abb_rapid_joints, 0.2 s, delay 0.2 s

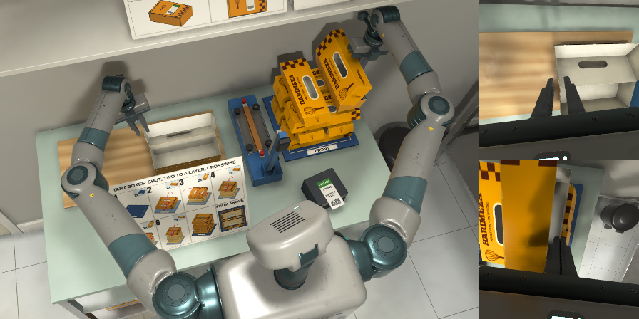R joints 93 46 -87 52 -84 94 6, 733 -491 276, 0 14 -99, 0 -99 -14, 1. L joints 79 29 -80 56 88 -84 33, 773 257 140, -1 -16 -99, 13 -98 16, 22. Torso joints 845. Base. Camera -165 203 1578, 45 -15 -88, -26 -97 3
T_ROB_R: MoveAbsJ [92.7,46.0,-86.8,51.6,-84.0,94.3,5.9], vmax, fine, tool0;
T_ROB_R: g_MoveTo 0.9;
T_ROB_L: MoveAbsJ [78.5,29.2,-80.3,56.2,88.0,-83.8,33.0], vmax, fine, tool0;
T_ROB_L: g_MoveTo 22.0;
Set_torso [845.1];
Set_base [0.0,0.0,0.0];

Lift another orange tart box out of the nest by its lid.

T_ROB_R: MoveAbsJ [92.7,46.2,-86.8,52.2,-84.0,94.2,6.3], vmax, fine, tool0;
T_ROB_R: g_MoveTo 0.0;
T_ROB_L: MoveAbsJ [78.5,29.3,-80.3,56.3,88.0,-83.8,33.0], vmax, fine, tool0;
Set_base [0.0,0.1,0.0];
